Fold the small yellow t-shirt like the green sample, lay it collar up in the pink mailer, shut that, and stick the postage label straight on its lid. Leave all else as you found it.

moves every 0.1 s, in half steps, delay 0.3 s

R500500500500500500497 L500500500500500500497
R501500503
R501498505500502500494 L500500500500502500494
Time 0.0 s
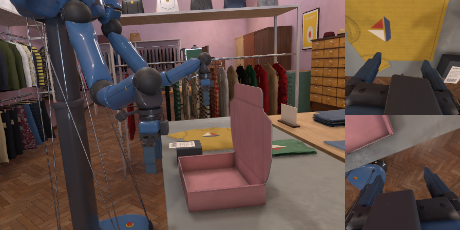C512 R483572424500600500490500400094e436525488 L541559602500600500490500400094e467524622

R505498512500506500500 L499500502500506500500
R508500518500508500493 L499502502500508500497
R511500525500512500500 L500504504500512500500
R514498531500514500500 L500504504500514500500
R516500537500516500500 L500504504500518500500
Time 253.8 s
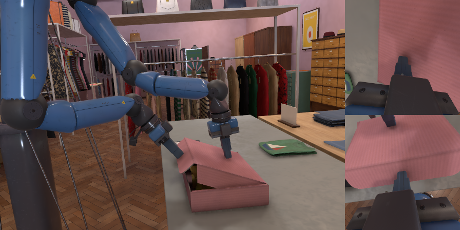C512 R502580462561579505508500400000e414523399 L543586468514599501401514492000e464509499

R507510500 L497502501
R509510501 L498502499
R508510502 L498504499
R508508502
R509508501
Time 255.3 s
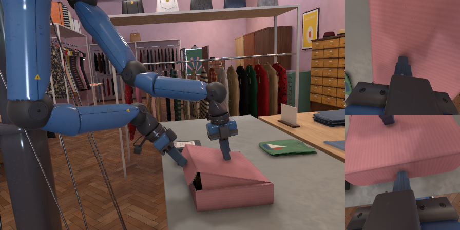C512 R504588462561579505507500400000e415524402 L542588468514599501401514493000e463510499

hold
hold
hold
L503494499
L504488500
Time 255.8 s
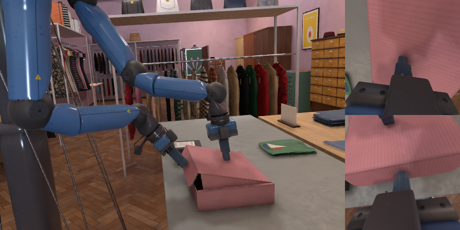C512 R505588462561579505507500400000e416524402 L541588468514599501401514492000e463510499

L510478499
R500500500 L512472500500502500500
R500498500 L514472499
R500494500 L514476499
R500492500 L519480499
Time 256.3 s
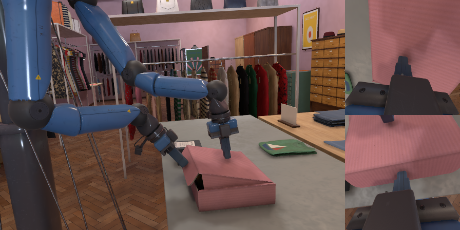C512 R505588462561579505507500400000e416524402 L543585468514599501401514493000e464509499

R503490499 L529486498498500496500
R503488499 L539488497494502494500
R502486501 L542488499492502493500
R502486501 L551486500489502491500
R502486501 L554490499487502490500
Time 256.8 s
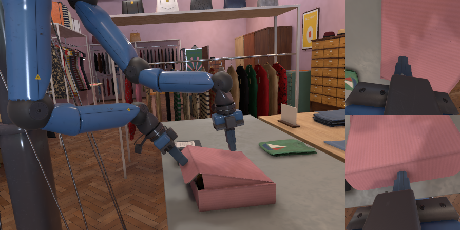C512 R505587462561579505508500400000e415524402 L548579468515599500401515493000e467507499

R502488501 L555490497487502490500
R503490499 L552492498487502490500
R501492498 L546492497489500491500
R500494500 L538494499491500492500
L528496500494502494500
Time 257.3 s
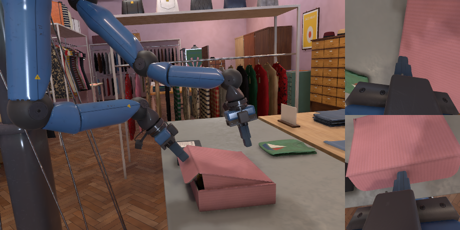C512 R506583462561579505507500400000e415524402 L562577467522597490403522493000e475501499

L519496499496502495500
hold
hold
hold
R500498500 L500502500
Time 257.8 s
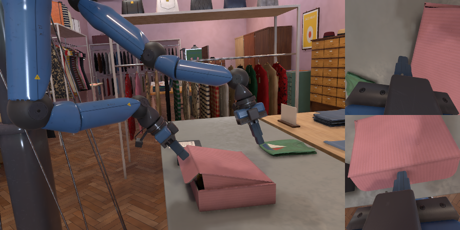C512 R506582462561579505507500400000e415524402 L571575467528594482404527493000e482494500

Re498506499 L500506500e500506500
R500498500e498516499 L500514500e500516500
Re498522496 L500522500e500524500
Re498528496 L500526500e500528500
Re498532499 L500532500e499534502
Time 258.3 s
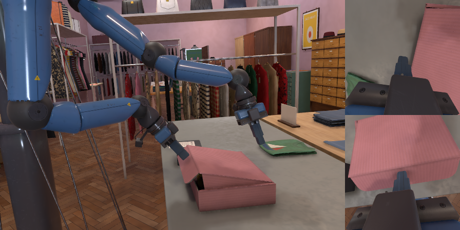C512 R506582462561579505507500400000e415526402 L571577467528594482404527493000e483495500

Re498536499 L500536500e499538502
Re498538499 L500536500e499540502
Re500540500 L500538500e499542502
Re502540501 L500538500e500540500
Re502536501 L500536500e500538500
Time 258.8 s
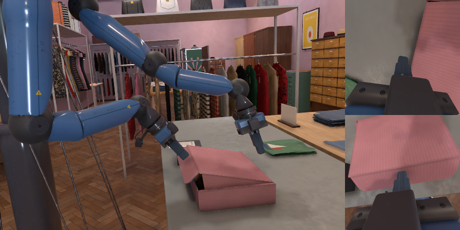C512 R506582462561579505508500400000e415533401 L571585467528594482404528493000e483502500

Re502532501 L500530500e500534500
R500500500e502528501 L500526500e500528500
Re502522501 L500522500e500522500
R500500500 L500516500e500516500
hold
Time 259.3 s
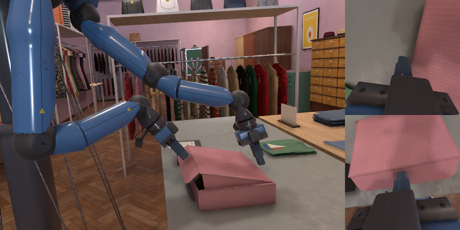C512 R506582462561579505508500400000e415544402 L571596467528594482404527493000e483514500

hold
hold
hold
R497502501
R487512499 L497500501
R476522498 L496500500
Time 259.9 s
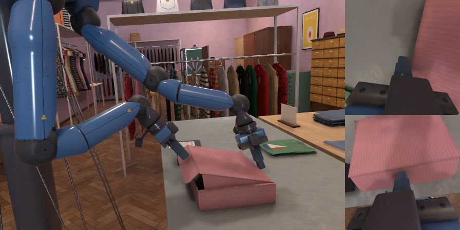C512 R506582462561579505507500400000e415547402 L572598467528594482404527493000e483516500

R471528495 L491500499500498500500
R473528496 L489498498
R485524498 L488498500
R497518501 L490500501
R506510501 L493500500
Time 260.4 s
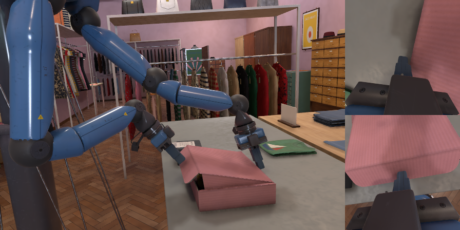C512 R502586461561579505507500400000e413546399 L571598467528594482404527492000e481518500

R507506500
R506506501 L496502500
R506506501
R507504500
R507502500
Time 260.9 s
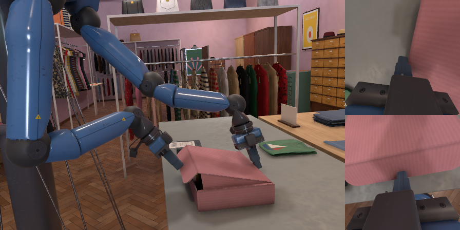C512 R501590461561579505507500400000e413546398 L569597467529594482404528492000e478521501

R506502501
R506502501
R507502500
R509502501
R509500501
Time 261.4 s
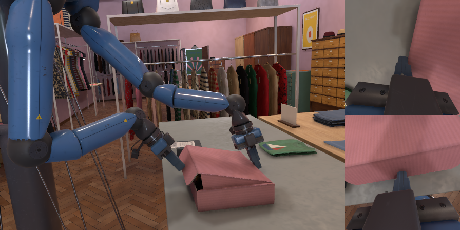C512 R502591461561579505507500400000e413546399 L568597467529594482404528492000e478522501

R508500502
R506496501
R504492500
R504490500
R506490501
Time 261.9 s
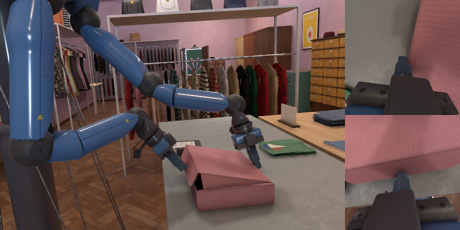C512 R504592461561579505507500400000e414546400 L568597467529594482404528492000e478521501

R506490501
R506490501
R506490501
R506490501
R504490500
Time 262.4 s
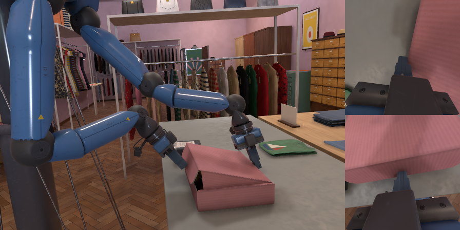C512 R504589461561579505507500400000e414546400 L568597467529594482404528492000e478521501

R504492500
R506494501
R506494501
R506494501
R506494501
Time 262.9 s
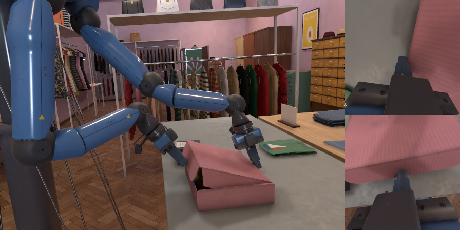C512 R505587462561579505507500400000e414546401 L568597467529594482404528492000e478521501

R504496500
hold
hold
hold
hold
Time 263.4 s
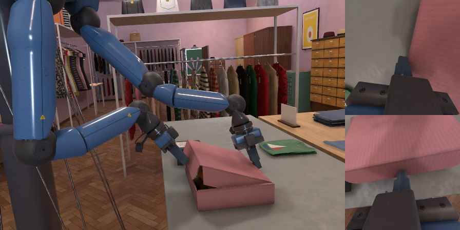C512 R506586462561579505507500400000e415546402 L568597467529594482404528492000e478521501

R504502500
R507502500
R509502501
R509504501
R509504501
R509504501
R509504501
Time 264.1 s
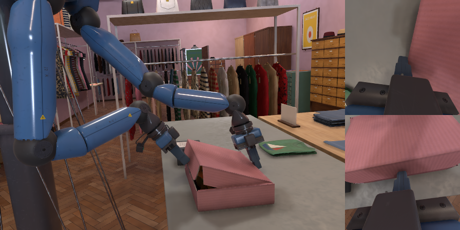C512 R507586462561579505507500400000e415547402 L568597467529594482404528492000e478521501

R509504501
R508504502
R506506501
R506506501
R504506500
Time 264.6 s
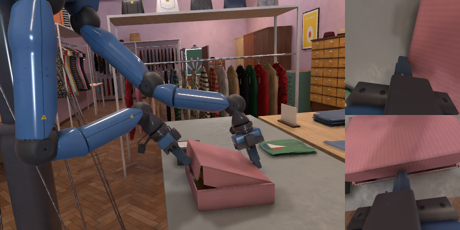C512 R508587462561579505507500400000e415547403 L568597467529594482404528492000e478521501

R504506500
R504508500
hold
R502502501
hold
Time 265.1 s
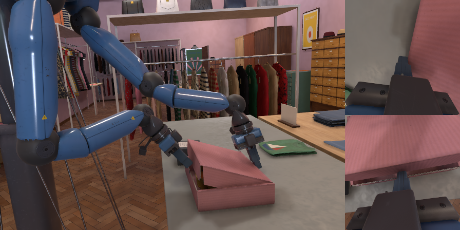C512 R509589462561579505507500400000e416547403 L569597467529594482404528492000e478521501

hold
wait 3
L497500501502498501500
L495498501506498501500
L495496501512496503500
L493492500515496502500
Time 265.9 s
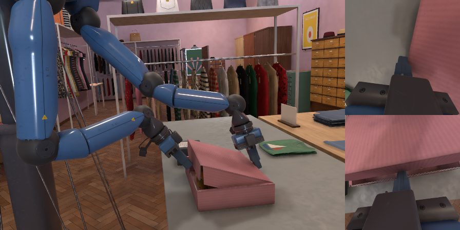C512 R509590462561579505507500400000e416547403 L569597467529594482404528492000e478521501

L493490500515496502500
L495492501515496502500
R500500500 L497492501512496503500
L498494499509498501500
L498494499507498500500
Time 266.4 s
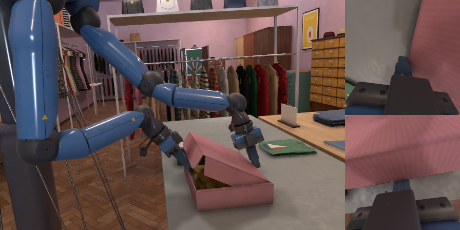C512 R509590462561579505507500400000e416547403 L567596467528596493404527491000e478521498

L497494501
L496494500502500501500
L491496499
L489496498
L487496499
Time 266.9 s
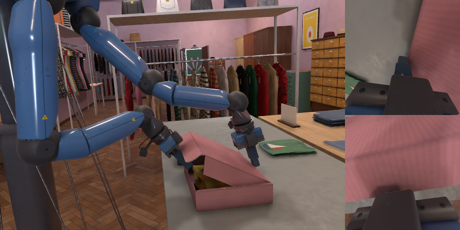C512 R509590462561579505507500400000e416547403 L567595467527596501404527491000e479519496

L484494500
L482494499
L482494499
L482494499
L482494499
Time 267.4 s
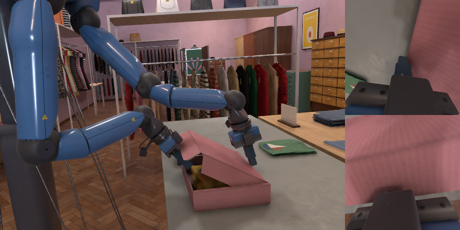C512 R509590462561579505507500400000e416547403 L564593467527596502404527492000e475523496

L482494499
L482494499
L480494498
L480494498
L480496498
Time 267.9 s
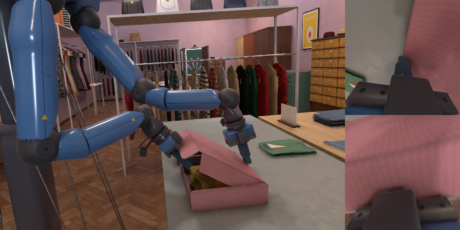C512 R509590462561579505507500400000e416547403 L559592467527596502404527492000e470527497

L482498499
L487498499
hold
hold
hold
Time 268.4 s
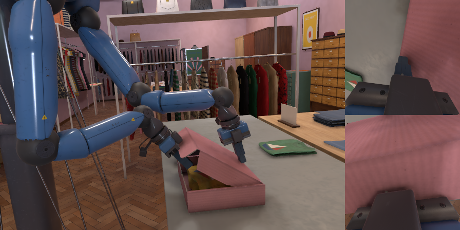C512 R509590462562579505508500400000e416547403 L554590466527596502404528492000e465531498

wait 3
L500498500501498503500
L500494500501498505500
L498492499500500507500
L494488499499500509500
L487484499498500511500
L482484499498500511500
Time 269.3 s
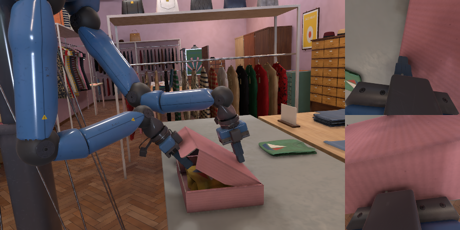C512 R509590462562579505508501400000e416547403 L553590466525597502404525491000e466530498

L479488500499500509500
L484494500500500507500
R498500499 L489500498
R494500499 L496502500
R487500499499500502500 L497502501
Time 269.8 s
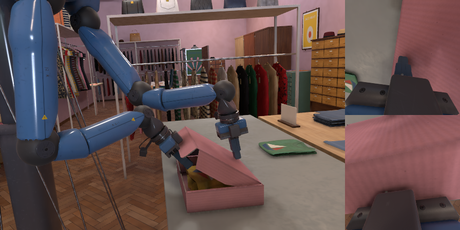C512 R509590462561579505508501400000e416547403 L550586466517599501402517491000e467529498

R476500498498500503500
R470500496499500506500 L498500499
R468500495499500506500
R468498495499500506500
R469498494499500509500
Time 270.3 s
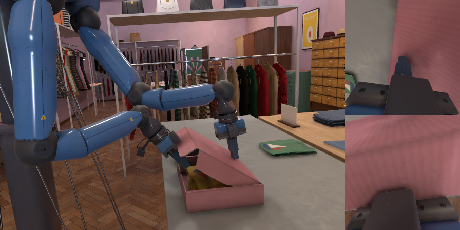C512 R506590461560580504507500400000e415546402 L548586466515599502402515491000e467530498

R469496494500498512500
R470496492499496513500
R473494491498494515500
R477492491497492512500
R481490493499492509500
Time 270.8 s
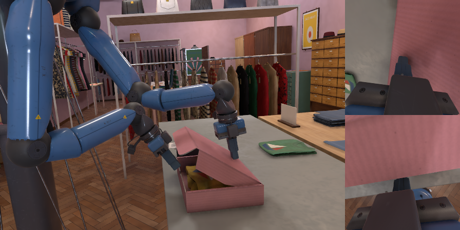C512 R497590460554584504508500400000e412546398 L548586466515599502402515491000e466530498

R484488495499492506500 L500502500
R489486496500492504500
R492482498501492503500 L497504501
R494478499499492502500
R494476499499492502500 L496506500
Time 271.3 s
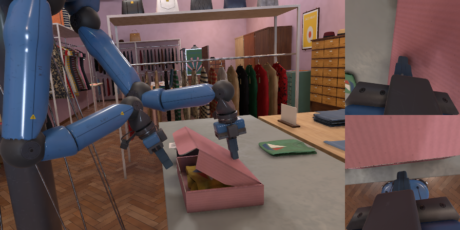C512 R491587458545589506515499401000e410545397 L548586466515599502402515491000e466530498

R493476500500494500500
R496476500500494500500 L496508500
R498476499
R500478500501498498500 L496508500
R501480503502498497500 L496508500
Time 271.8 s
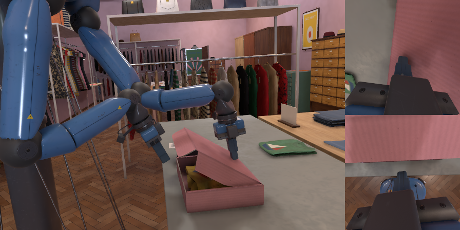C512 R489581457543590509522500402000e409545396 L548587466515599502402516491000e466530498

R502480504501498494500 L496508500
R504480505501498491500 L496508500
R503484506502498492500
R503490506502498492500 L496506500
R507496504501500491500 L496506500
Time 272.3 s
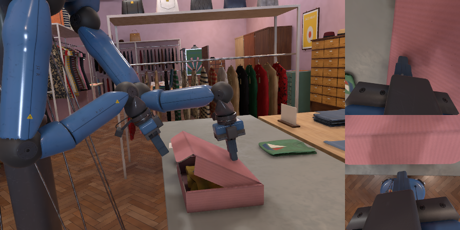C512 R489575458545589511525500403000e409545396 L547588465516599502402516491000e466530498

R510500503503500490500
R511504504503500490500
R511506504503500490500
R511506504503500490500
R512506503502500492500
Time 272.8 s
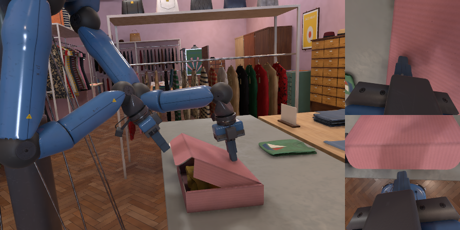C512 R491573459552584514526500403000e408544394 L547588465516599502402516491000e465531498

R511506502501500494500
R506504501500500496500
hold
R502500501
hold
